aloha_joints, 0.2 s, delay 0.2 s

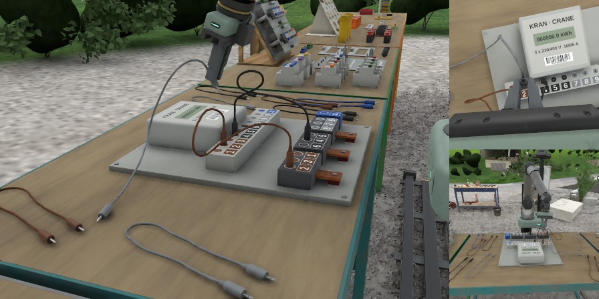R joints 10 18 26 115 -31 34 45, 543 78 987, 34 -8 -94, -12 -99 4, 11. Torso joints 503. Base. Camera 205 916 1170, 33 -88 -35, -94 -35 -1
[0.173, 0.312, 0.456, 2.012, -0.547, 0.590, 0.779, 0.10, 0.503, 0.000, 0.000, 0.000]

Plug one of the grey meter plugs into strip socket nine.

[0.403, 0.231, 0.347, 2.311, -0.686, -0.021, 0.559, 0.00, 0.503, 0.000, 0.000, 0.000]
